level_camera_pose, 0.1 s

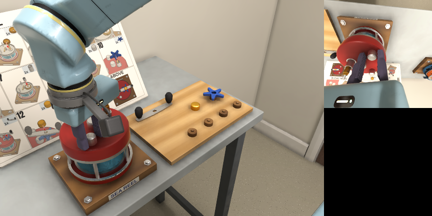R -133 318 342, 0 100 0, -54 0 -84, 28. Camera 449, -1 59 81, 100 1 0
R467580336500600500446500416028

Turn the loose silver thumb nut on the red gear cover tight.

R468580335500600500490500400028
